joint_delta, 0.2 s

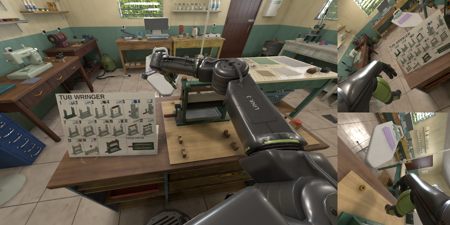R joints 104 24 -109 59 57 -84 50, 669 -314 192, -12 -50 -86, 93 -36 9, 32, tips 15 14 124, 15 78 125, 6 44 74, -10 40 66, -21 39 60. L joints 132 82 -85 119 103 -94 26, 352 331 340, 0 0 -100, -97 26 0, 40, tips 14 -20 124, 24 -74 126, 7 -75 125, -10 -40 66, -22 -40 59. Torso joints 431. Base. Head -23 42. Camera 100 -31 527, 68 -29 -67, -39 -92 0

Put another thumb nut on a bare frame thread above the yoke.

R443462443463442567449495t500502500i500496500m501500500r500500501l500500500 L501499500498501499500501t500500500i500500500m500500500r500500500l500500499 B500500500 E501500
